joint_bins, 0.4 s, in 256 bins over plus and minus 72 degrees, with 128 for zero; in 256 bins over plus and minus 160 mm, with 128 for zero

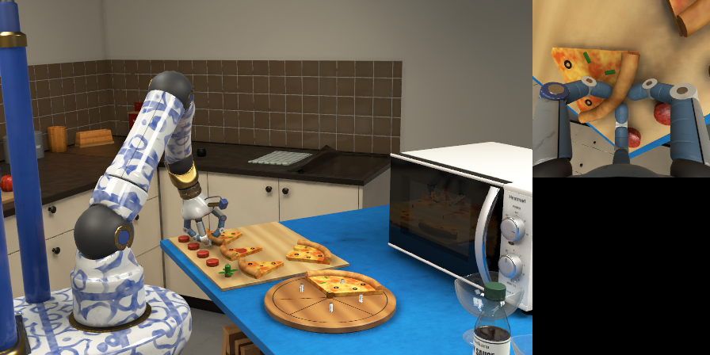R joints -31 38 30 102 -51 42 -94, 414 391 13, 32 4 -95, -94 -12 -32, 22, tips 0 -22 133, 14 9 132, -16 10 132. Torso joints 587. Base. Camera -163 -1212 579, 41 88 -22, 90 -43 -2

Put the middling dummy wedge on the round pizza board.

129 127 129 128 129 129 127 4 128 129 127 128 127 128 129 127 127 128 128 128 128
